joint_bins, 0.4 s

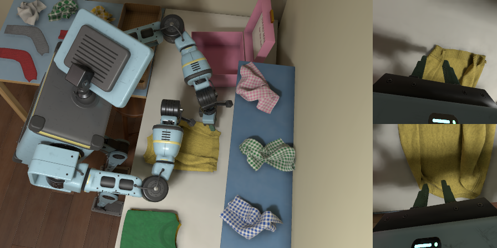R joints 103 4 -76 99 74 -99 92, 417 76 873, 2 9 -100, 0 -100 -9, 32. L joints 131 28 -112 93 90 -65 65, 581 124 856, 20 -6 -98, -2 -100 6, 41. Torso joints 368. Base. Camera 578 -639 2399, -7 43 -90, 99 13 -1

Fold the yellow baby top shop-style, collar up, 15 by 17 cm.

127 107 120 107 124 139 129 82 123 124 128 122 125 133 127 94 127 128 128 128
